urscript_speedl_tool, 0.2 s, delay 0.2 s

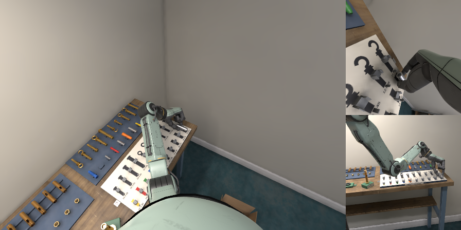R 37 752 569, 46 86 -21, 49 -5 87, 8, tips 19 37 149, 21 75 150, 8 54 76, -14 52 67. Base. Camera 790, 0 76 65, 100 0 0

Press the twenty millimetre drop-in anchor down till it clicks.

speedl(in_tool([0.000, 0.000, 0.000, 0.00, 0.00, 0.00]), a=5)
rq_move(225)
set_thumb([0.000, 0.000, 0.000])
set_index([0.000, 0.000, 0.000])
set_middle([0.000, 0.004, 0.021])
set_ring([0.000, -0.006, 0.026])
set_base([0.000, 0.000, 0.00])
